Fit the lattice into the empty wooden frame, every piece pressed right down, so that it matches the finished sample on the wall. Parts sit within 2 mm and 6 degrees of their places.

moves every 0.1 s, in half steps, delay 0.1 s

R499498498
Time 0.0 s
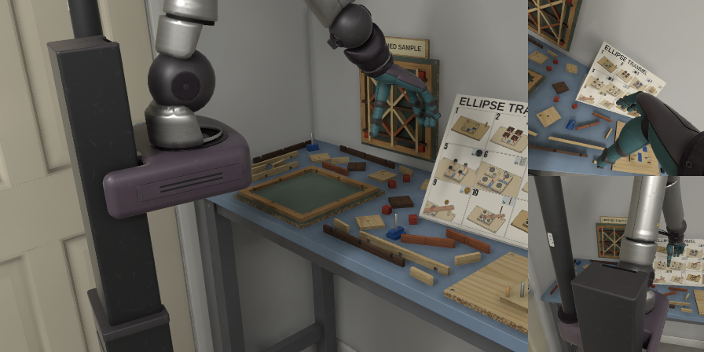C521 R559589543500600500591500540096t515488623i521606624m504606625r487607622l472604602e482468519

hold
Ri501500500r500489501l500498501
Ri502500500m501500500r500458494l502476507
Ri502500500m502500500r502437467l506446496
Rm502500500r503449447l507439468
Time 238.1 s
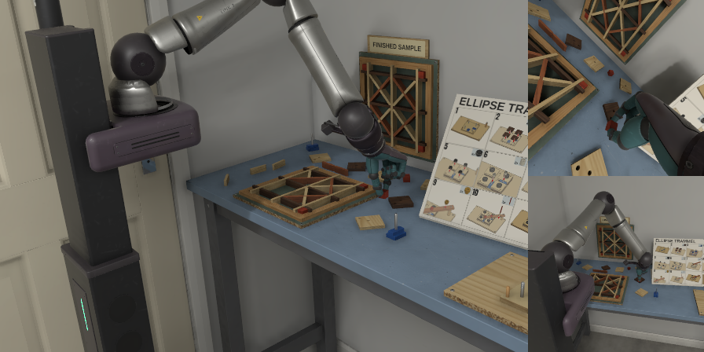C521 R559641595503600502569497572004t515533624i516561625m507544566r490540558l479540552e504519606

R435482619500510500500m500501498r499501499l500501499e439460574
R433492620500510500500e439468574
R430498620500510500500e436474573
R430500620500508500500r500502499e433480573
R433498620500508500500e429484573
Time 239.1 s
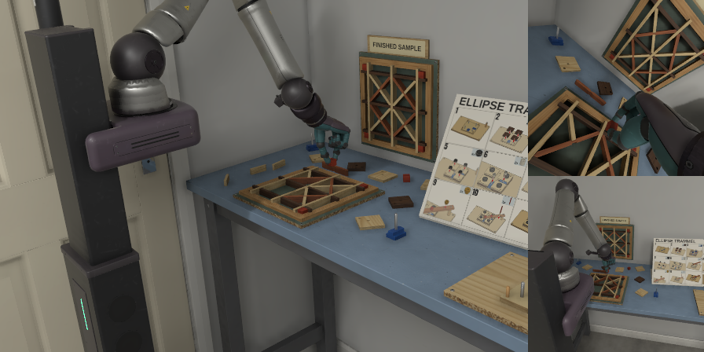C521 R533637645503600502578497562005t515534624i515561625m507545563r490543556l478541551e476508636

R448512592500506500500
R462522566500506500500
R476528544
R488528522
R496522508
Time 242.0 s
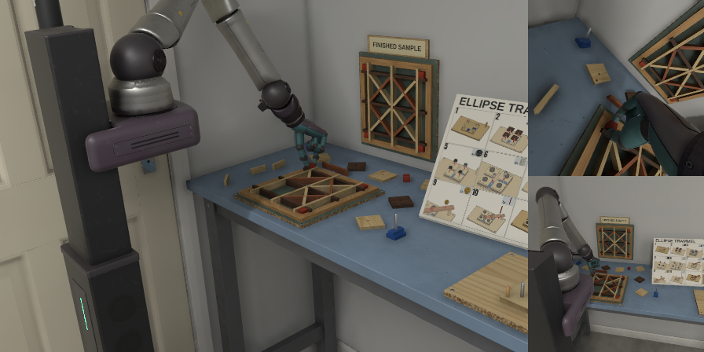C521 R521647665500599485580509559004t515534624i515561625m507545563r490543556l478541551e460515650

hold
hold
Rt501507498i501492498
Rt500499500i500499500
Rt500498500i500502500
Rt500497500i500503500
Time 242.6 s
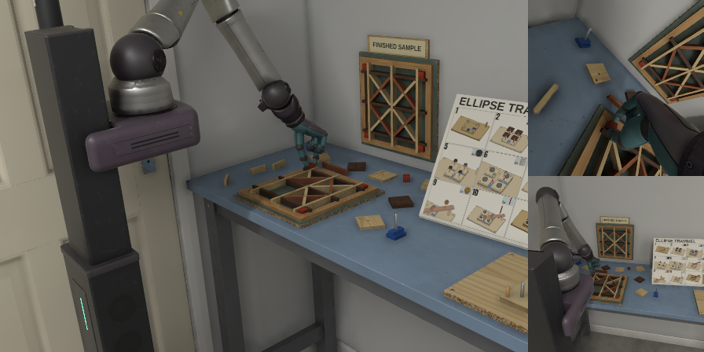C521 R521647665500599485581509559006t515533624i515562626m507545563r490543556l478541551e460515650

hold
hold
Rt500498500m500498503r500498504l500500502
Rm500499504r500499504l500499503
Rm500499508r500498507l501498506
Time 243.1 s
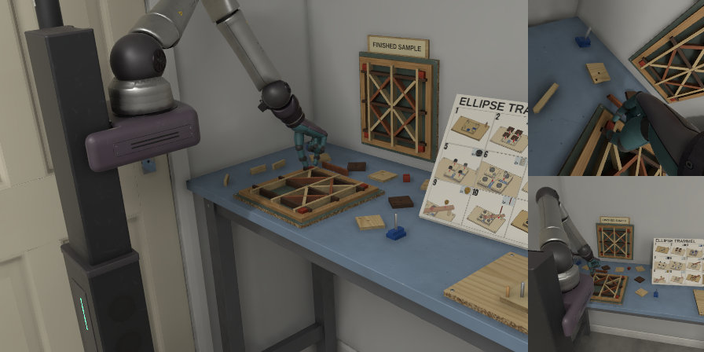C521 R521647665500599485581509559010t515530624i515565626m507545564r490543557l478541551e460515650

hold
Rr500500503l500500503
Rm500500502r500500502l500500502
Rm500500502r500500502l500500502
R499494498l501499502
R499488498m499500502r500500502
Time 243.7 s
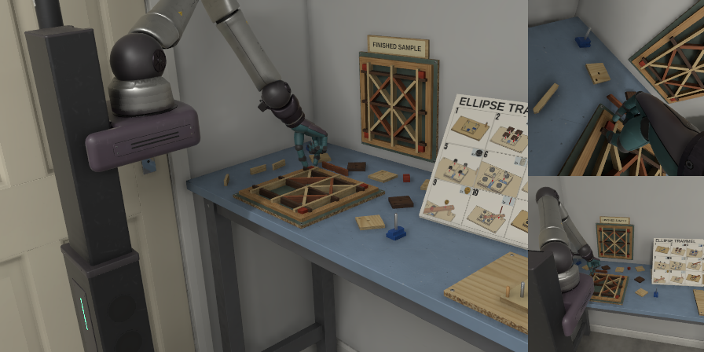C521 R521647665500599485581509559010t515529624i515565626m507543572r490541564l478540558e460515650

R498480497
R499480496
hold
hold
hold
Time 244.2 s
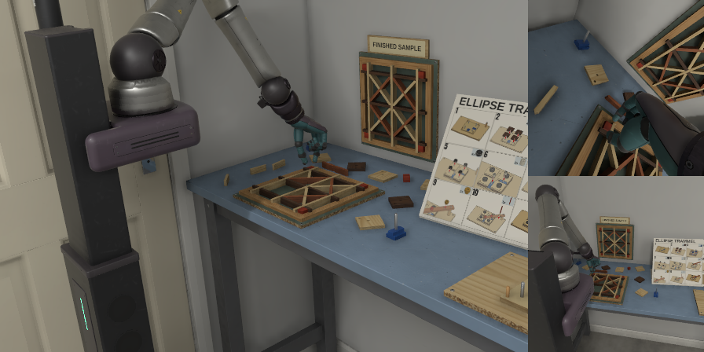C521 R521644665500599485581509559010t515529624i515565626m506543574r490541566l479539560e460513649

hold
R501480497t500498500i500502500
R504466492502496499500
R516460473504486499500t500498500
R531468449504476499500
R546478424507464500500e596470420
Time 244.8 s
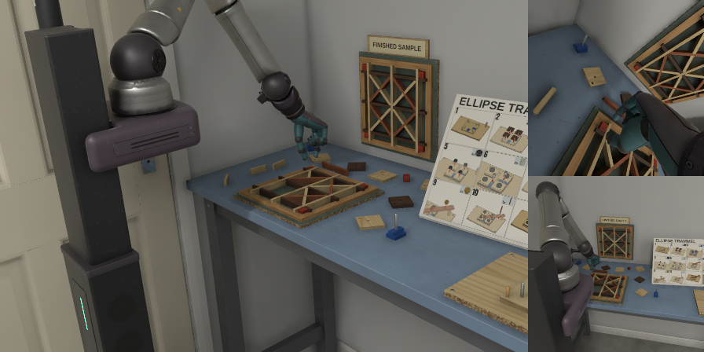C521 R522640664501599486579508561013t515527624i516567626m506543574r490541566l479539560e461509646

R557488415510458501500e612480405
R570494413511454502500e623492388
R585496422511454502500e624506380
R606496435511454502500e613522385
R621498447511454502500e599542406
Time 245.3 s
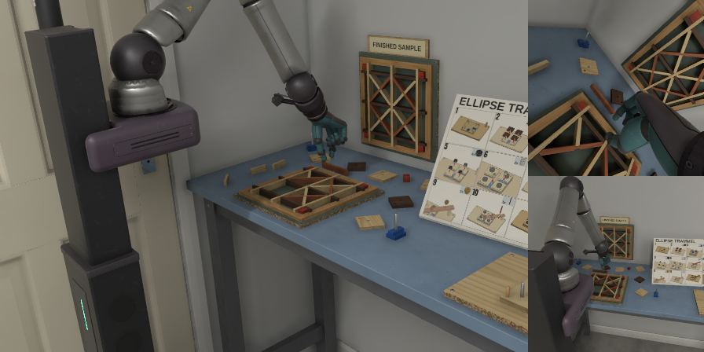C521 R535638649504600492559504581014t515526624i516567626m506543574r490541566l479539560e483505627

R632500461509458503500
R636502473507460503500
R638502481505464504500
R634504486505466504500
R622510489505470504500
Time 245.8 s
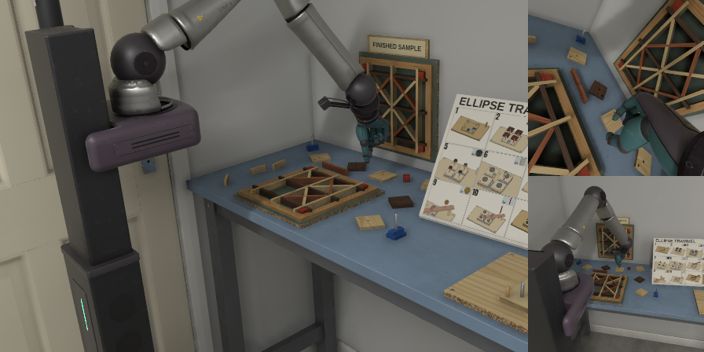C521 R562638642503600500532499595014t515526624i516567626m506543574r490541566l479539560e500517613

R604518491506474501500
R573526495504480499500
R547532498
R522530500502494499500
R508526502
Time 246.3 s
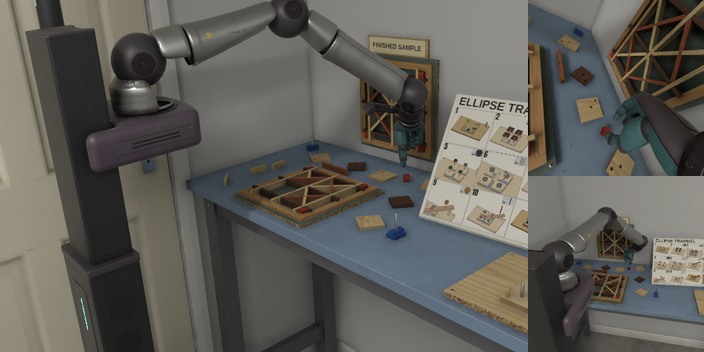C521 R582642640500600503515497599014t515526624i516567626m506543574r490541566l479539560e510540608

hold
hold
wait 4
R497498499
R496498501
hold
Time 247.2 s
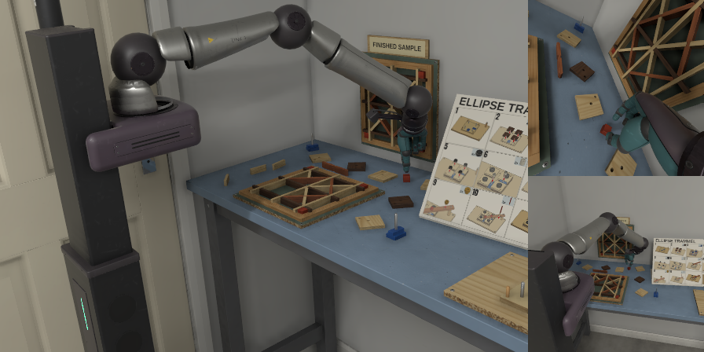C521 R583646640501600503514497599014t515526624i516567626m506543574r490541566l479539560e510545607

hold
hold
hold
R502506499500504500500
R503514498500508500500
R503526498500508500500
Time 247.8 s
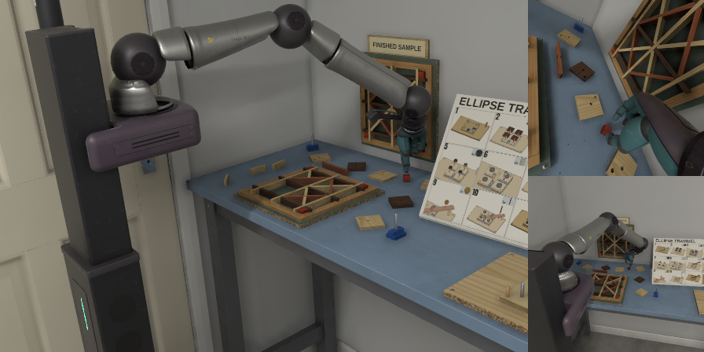C521 R583646640501600503515497599014t515526624i516567626m506543574r490541566l479539560e510545607

R502530499t500505500i500494500
R500530500
R497524499i500494500
R497516499t500504500i500494500
Rt500499500i500498499
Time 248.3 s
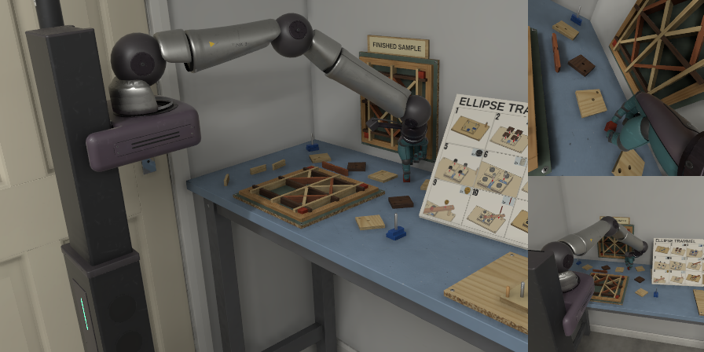C521 R584652640500600503518497598007t515530624i516562626m506543574r490541566l479539560e511550606

Rt501506498i501492497m500500499r500500499l500500499
Rt501512496i502488495m501500497r500500497l500500497
Rt502517495i503486495l501500497
Ri502486495m500500497r500500497
Rm500500497r500500497l501501497
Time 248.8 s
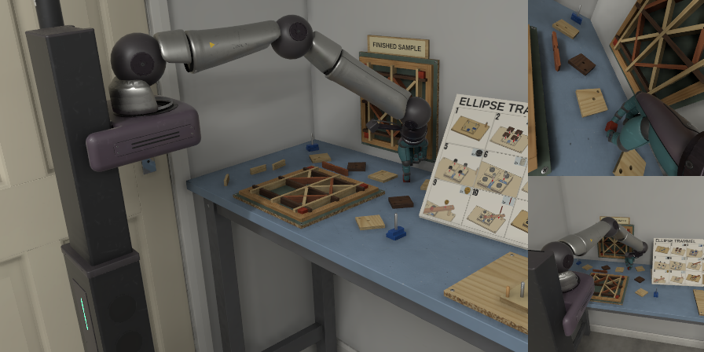C521 R584653640501600503518497598005t515531624i517559625m507543571r490541563l479539557e511551606

R497494499m500500497
R496480498m500500497r500500497
R496462498m500500497r500500497l500500498
R483440497500504500500
R466426496500508500500m500500497r500501497l500500498
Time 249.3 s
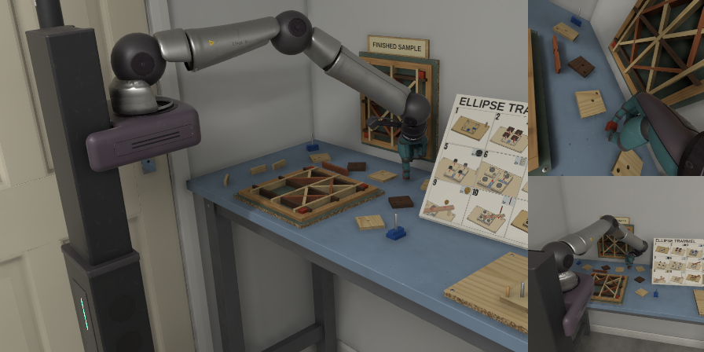C521 R584649640501600503518496598005t515531624i516559625m507544567r490541559l479540553e511548607

R432432495500514500500e469374518
R400446494500520500500
R373468493498526501500t501515495m500501498r499501499l500501499
R363482492498528501500
R357494491498528501500
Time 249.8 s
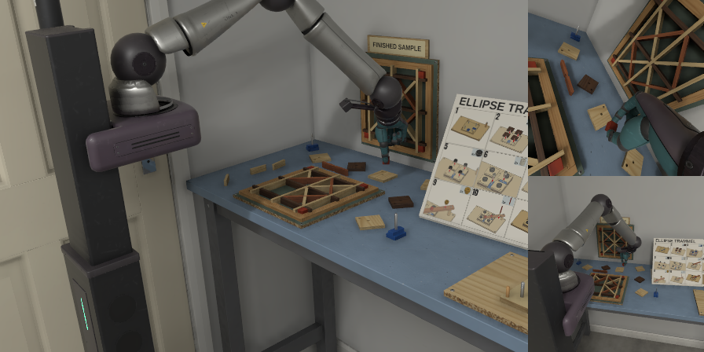C521 R567638639502600504531496595005t515531624i516559625m507544564r490542557l479540551e504524610

R358498488498528501500
R358500488499528503500
R358500488499528503500
R357500491499528503500
R359500490498528501500
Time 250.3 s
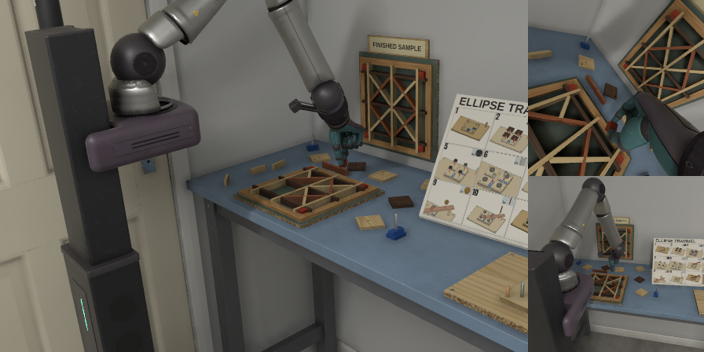C521 R539638638502600503549496587005t515532624i516559625m507545563r490542557l478541551e496506610

R360500491500530500500
R361500489500530500500e437486575
R363500487500530500500
R365500488498530501500
R365500488500530500500
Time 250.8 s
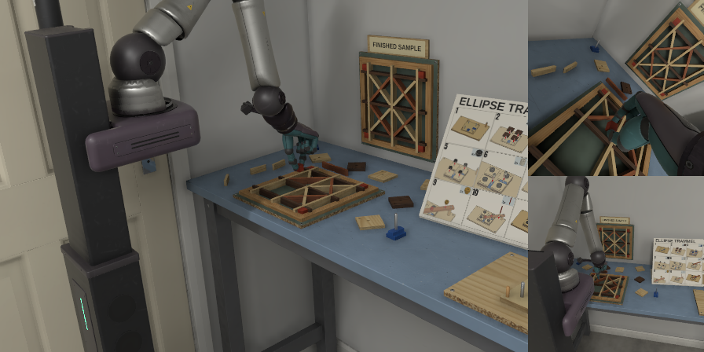C521 R509638637502600503566497575005t515532624i516559625m507545563r490542557l478541551e484501622

R368502489500528500500
R377508488499526498500
R394514488497522499500
R424522490498518501500
R450528492500512500500
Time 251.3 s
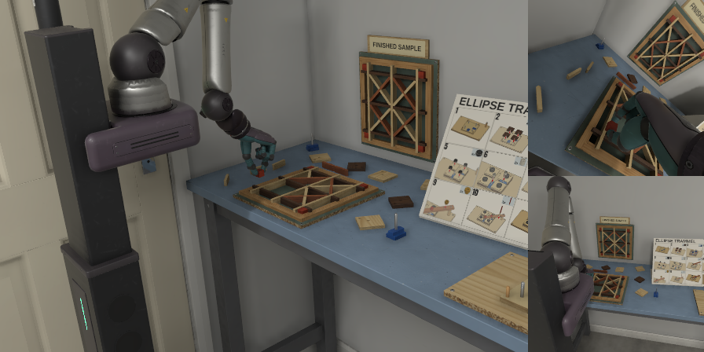C521 R484639635503600502579497561005t515532624i516559625m507545563r490542557l478541551e470504638

R475528495
R489524498500502500500
R496516498
hold
hold
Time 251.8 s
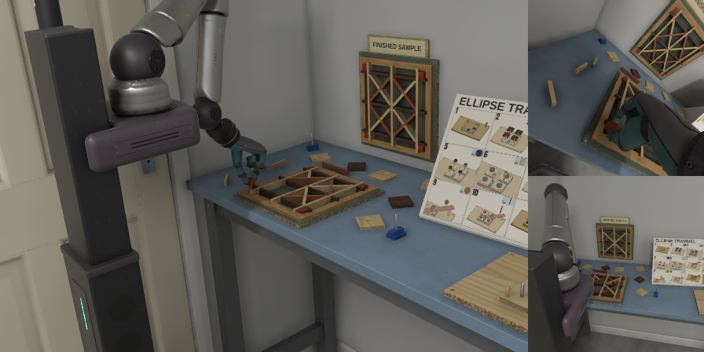C521 R479644635502600501581497558005t515532624i516559625m507545563r490542557l478541551e469512644

hold
hold
hold
R502498499
R503498498
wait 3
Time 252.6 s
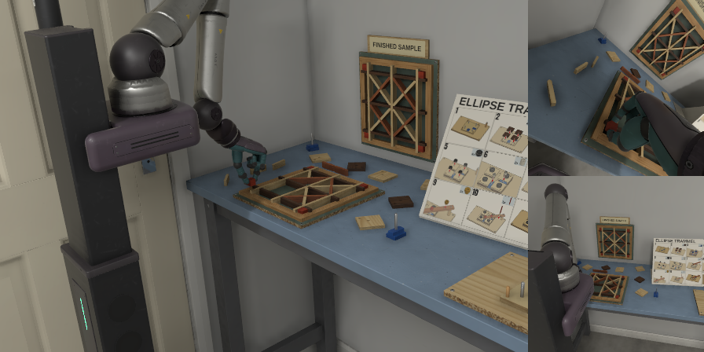C521 R480644635502600501581497558005t515532624i516559625m507545563r490542557l478541551e469512644

R495502496499502491500
R494504494498504482500
R491508494497504473500
R491508494496504472500e441552553
R494512494498504479500
R498514497500502488500
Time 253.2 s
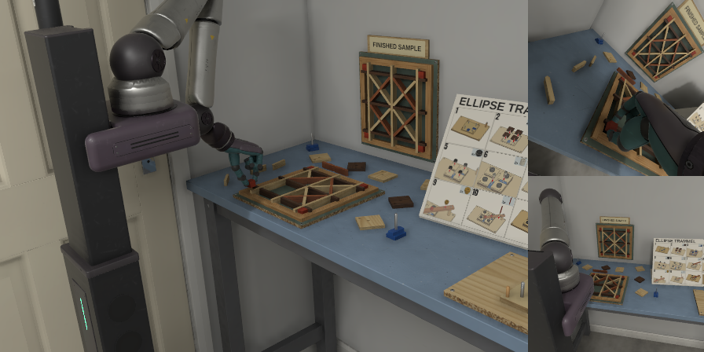C521 R479645634514599500582489557005t515532624i516559625m507545563r490542557l478541551e463518651

R501512497
R503508498
R505502497
R507500496
R507498496
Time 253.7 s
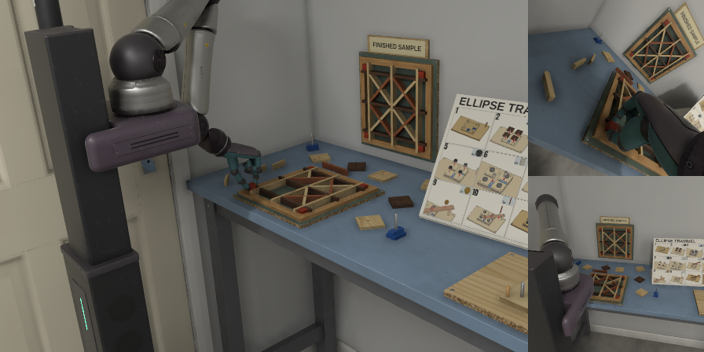C521 R479648634519598499581485556005t515532624i516559625m507545563r490542557l478541551e460523654

hold
hold
hold
hold
Rt501508498i501493498
Rt500501500i500501500
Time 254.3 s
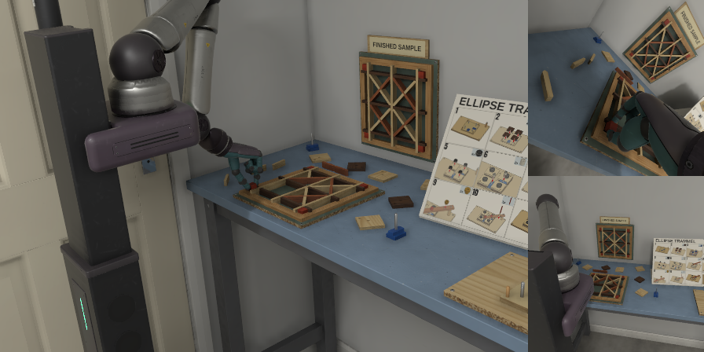C521 R480648634519598499581485556006t515531624i516559625m507545563r490542557l478541551e461523654

Rt500498500i500502500
Rt500497500i500503500
hold
hold
Rt500501500i499503500m500500502r500498502l500499503
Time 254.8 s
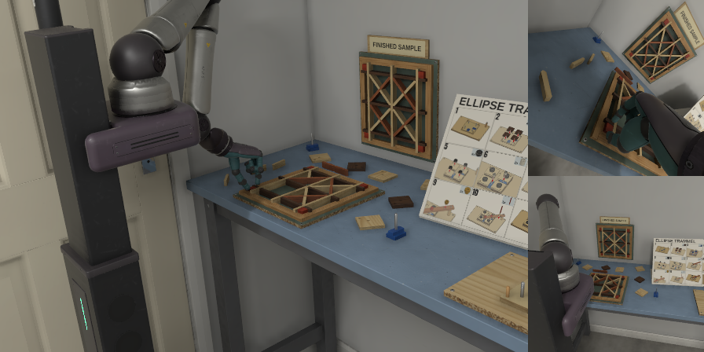C521 R480647634519598499581485556011t515528624i516562625m507545563r490542557l478541551e461523654

Rt500501500m500499507r500498506
Rm500500505l500499506
Ri500501500m500500503
Rm500499504r500500502l501500504
Rm499499505r500500502l501499502
